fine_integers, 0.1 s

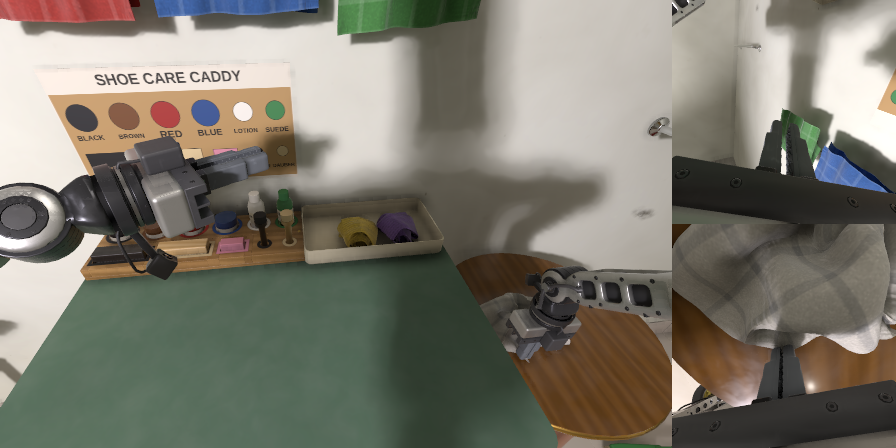R 435 -474 636, 1 0 -100, -5 -100 0, 2. L 488 19 1094, 47 -89 0, 88 46 6, 7. Base. Head -10 37. Camera 126 -15 1265, 79 -14 -60, -17 -98 0
43488,-47373,63615,-31376,771,-81,176,48837,1925,109433,8832,13692,-8009,701,0,0,0,-1740,6463

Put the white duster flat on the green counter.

42372,-47400,64850,-31370,634,35,0,48818,1931,109452,8832,13690,-8007,851,0,1,-3,-1739,6457
